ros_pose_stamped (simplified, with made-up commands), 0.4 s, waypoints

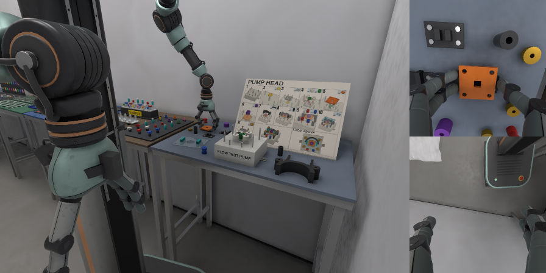R 182 -289 138, 0 0 -100, 0 100 0, 126, tips 0 -75 146, 12 74 147, -12 74 147. L 75 559 22, 0 0 -100, -97 24 0, 60, tips 0 38 145, 12 -38 147, -12 -38 146. Base. Camera 392 -471 374, -28 89 -35, 95 30 -2
right_pose: {position: {x: 0.1816, y: -0.2890, z: 0.1378}, orientation: {x: 0.000, y: -1.000, z: 0.000, w: 0.000}}
right_gripper: {position: 0.1261}
right_thumb: {thumb_x: 0.0000, thumb_y: -0.0749, thumb_z: 0.1456}
right_index: {index_x: 0.0115, index_y: 0.0736, index_z: 0.1467}
right_middle: {middle_x: -0.0115, middle_y: 0.0736, middle_z: 0.1467}
left_pose: {position: {x: 0.0755, y: 0.5587, z: 0.0221}, orientation: {x: 0.618, y: -0.787, z: 0.000, w: 0.001}}
left_gripper: {position: 0.0596}
left_thumb: {thumb_x: 0.0000, thumb_y: 0.0384, thumb_z: 0.1453}
left_index: {index_x: 0.0115, index_y: -0.0384, index_z: 0.1466}
left_middle: {middle_x: -0.0115, middle_y: -0.0382, middle_z: 0.1464}
base: {forward: 0.0000, left: 0.0000, turn_left: 0.000}

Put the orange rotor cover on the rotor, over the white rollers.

right_pose: {position: {x: 0.1813, y: -0.2890, z: 0.1378}, orientation: {x: 0.000, y: -1.000, z: 0.000, w: 0.001}}
left_pose: {position: {x: 0.0758, y: 0.5589, z: 0.0221}, orientation: {x: 0.618, y: -0.786, z: 0.000, w: 0.000}}
left_gripper: {position: 0.0370}
left_thumb: {thumb_x: 0.0000, thumb_y: 0.0243, thumb_z: 0.1436}
left_index: {index_x: 0.0115, index_y: -0.0270, index_z: 0.1458}
left_middle: {middle_x: -0.0115, middle_y: -0.0270, middle_z: 0.1457}
base: {forward: 0.0001, left: 0.0000, turn_left: 0.000}
